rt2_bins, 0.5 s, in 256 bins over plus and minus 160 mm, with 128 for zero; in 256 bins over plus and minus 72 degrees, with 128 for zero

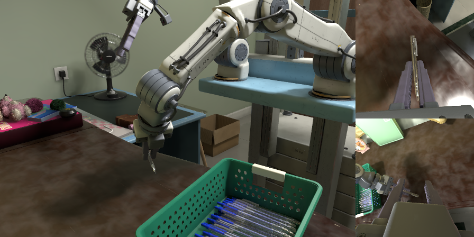R 733 -191 311, 63 19 -76, -17 -92 -37, 40. L 762 -67 57, -26 -52 -82, -90 43 2, 10. Camera 1161 473 387, -64 -69 -33, -73 69 -2

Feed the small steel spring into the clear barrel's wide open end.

0 128 128 128 128 128 128 128 127 131 102 135 123 123 233
